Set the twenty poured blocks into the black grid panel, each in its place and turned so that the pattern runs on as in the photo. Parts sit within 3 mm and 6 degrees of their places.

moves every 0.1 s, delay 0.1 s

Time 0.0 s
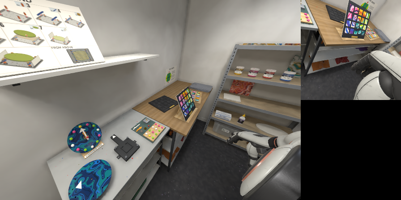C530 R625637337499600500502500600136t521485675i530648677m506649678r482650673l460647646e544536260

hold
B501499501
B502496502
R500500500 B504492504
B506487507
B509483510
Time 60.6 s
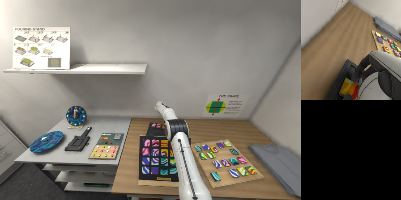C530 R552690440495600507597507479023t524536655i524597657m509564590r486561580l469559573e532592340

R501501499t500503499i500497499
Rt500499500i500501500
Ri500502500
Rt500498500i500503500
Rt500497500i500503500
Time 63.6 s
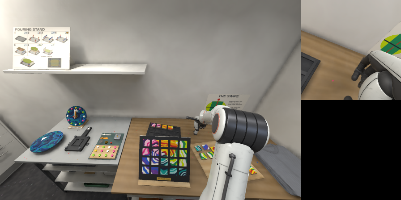C530 R601672412497600498538502593027t523533655i524600657m509562605r486557594l470555584e560550301

R512503478500489500500
R513504477500489499500
R513505475500489499500
R513507471501488500500
R514510464501487500500
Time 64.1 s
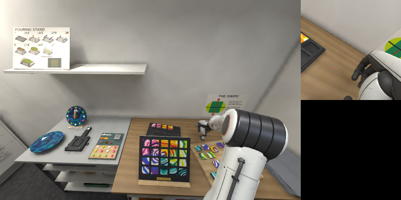C530 R608674399499600499516502599027t523533655i524600657m509562605r486557594l470555584e565548295

R516513459500486500500
R517518456500484499500
R517522455500484499500
R515523459500486500500
R512521468500489500500
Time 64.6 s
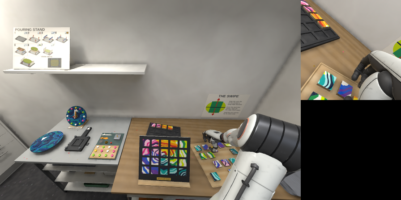C530 R616682379501600500491500600027t523533655i524600657m509562605r486557594l470555584e572549291

R507516478499493500500
R503511487499496500500
R501505494499498500500
hold
hold
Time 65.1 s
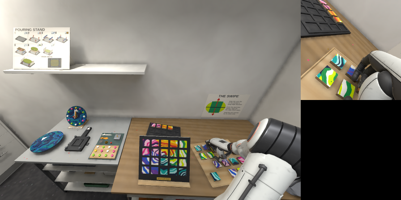C530 R620690369500600501479499598027t523533655i524600657m509562605r486557594l470555584e578551291

hold
hold
hold
R499499500
R498499500
hold
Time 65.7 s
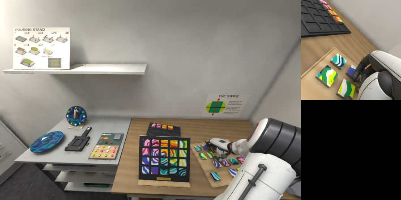C530 R620690369500600500479500598027t523533655i524600657m509562605r486557594l470555584e578551291

hold
hold
R500504499
R499508499
R499509499
R499506500
